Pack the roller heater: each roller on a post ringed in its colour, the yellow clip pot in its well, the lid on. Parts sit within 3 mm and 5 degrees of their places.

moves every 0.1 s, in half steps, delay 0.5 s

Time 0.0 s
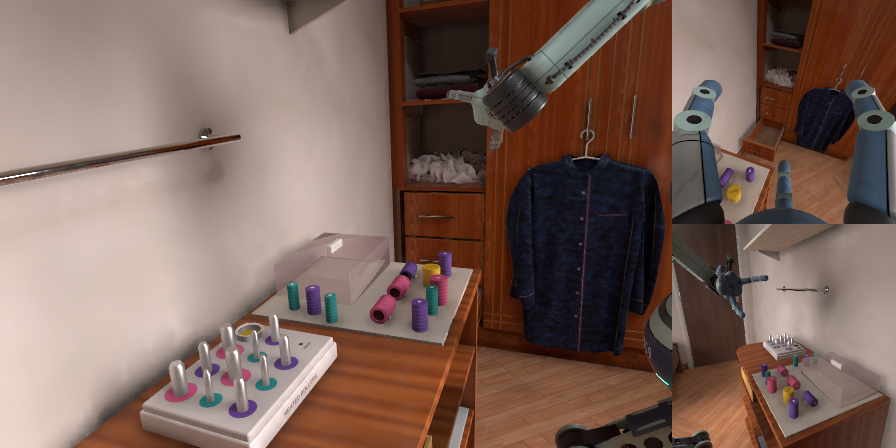C516 R582511498516507599591537483142t500418647i571541647m429541647e644458440

hold
B500502497
B501509489
B503517479
B504525471
B504529466
B504530464
B504528466
B504524470
B503518478
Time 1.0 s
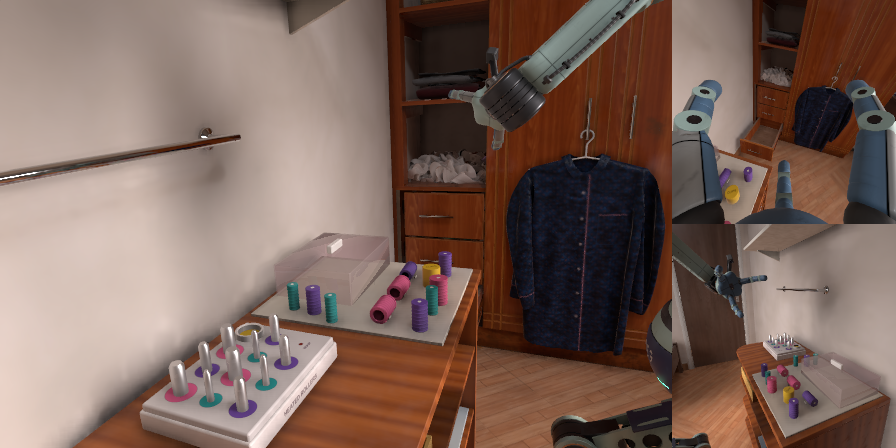C516 R583511497520507598590537479142t500418647i571541647m429541647e642458437

B502509489
hold
hold
hold
hold
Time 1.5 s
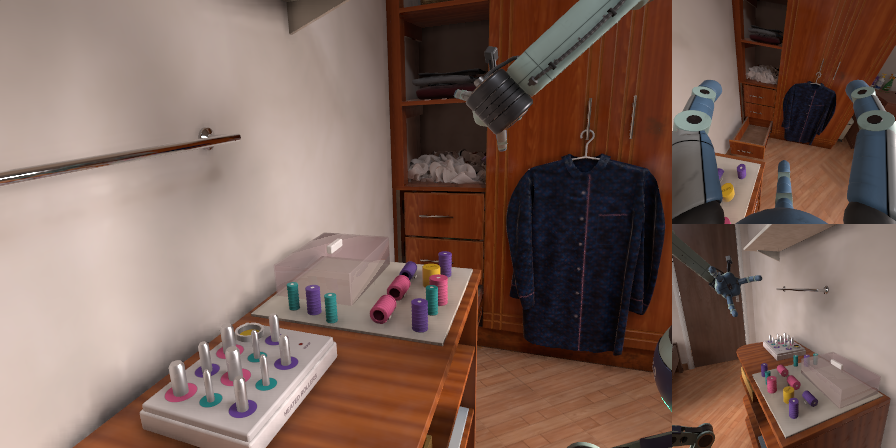C516 R584511491532507595587537468142t500418647i571541647m429541647e636458424

hold
hold
R497508508496508504500t500507500i494497500m506497500
R494518514491516509500t500512500i490494500m510494500
R492528520489520514500t500511500i490494500m510494500
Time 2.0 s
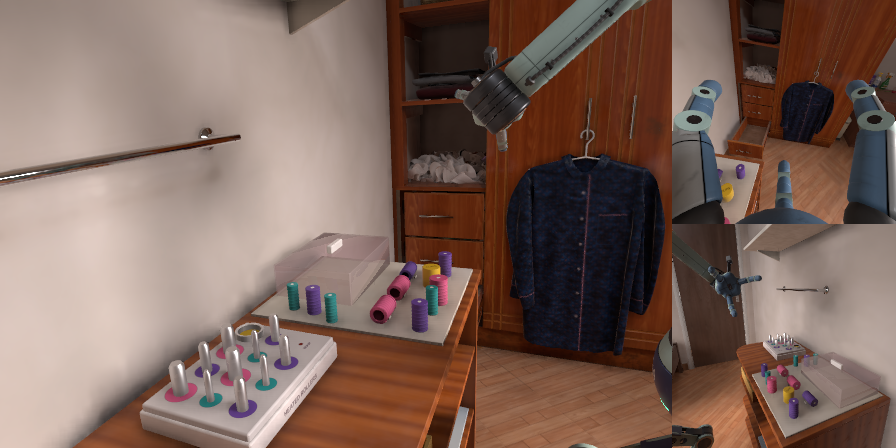C516 R585511491533507594587537467142t500418647i571541647m429541647e635458422

R491532522487524518500t500509499i491495499m509495499
R493532521486526521500t500506500i491495500m509495500
R493530521486528521500t500505500i490495500m510495500
R494528519487526522500t500505500i490494500m510494500
R494528519487526524500t500507500i490494500m510494500
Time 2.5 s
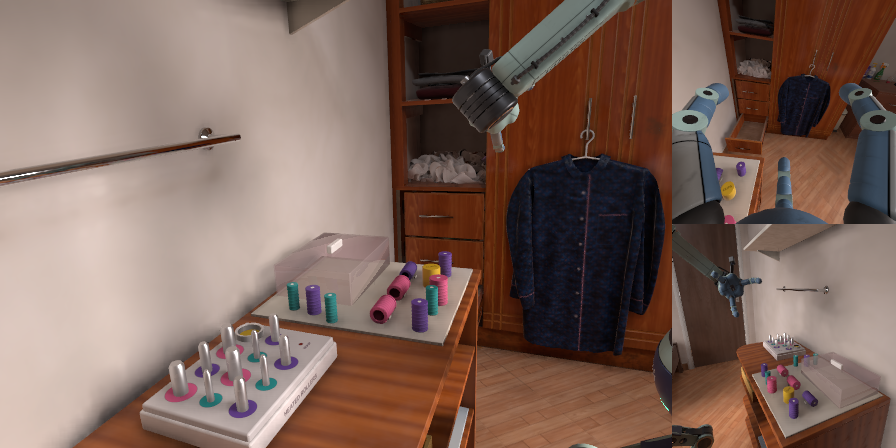C516 R584513493540512591582539459129t500427647i563536647m437536647e632458423

R496526518489526523500t500508500i490494500m510494500
R496524518489526523500t500508500i490494500m510494500
R495524516489524523500t500508500i490494500m510494500
R495524516490524525500t500508500i490494500m510494500
R495524516490526525500t500509500i496497500m504497500
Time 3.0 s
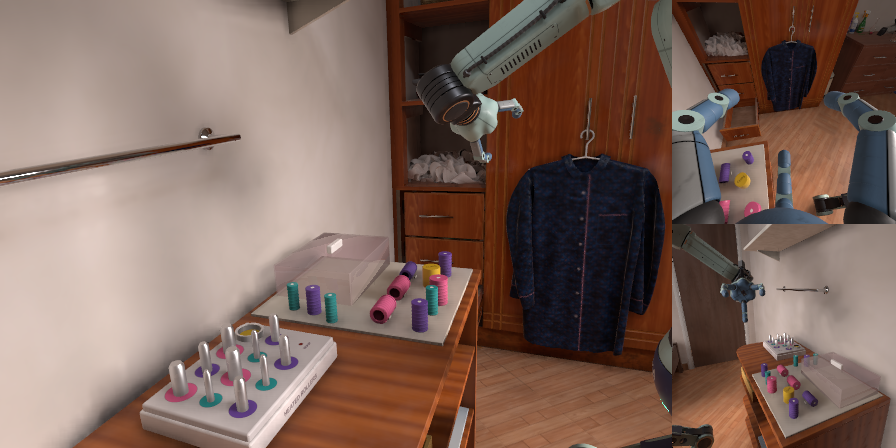C516 R582522498556533576560547435101t500438647i549528647m451528647e621461426

R497524517490526525500t500511500i495497500m505497500
R497524517490526525500t500512500i496498500m504498500
R497522517490526525500t500503500i495497499m505497499
R496522515492526524500t500514496i480489493m520489493
R496522515492526524500t500505499i495497499m505497499
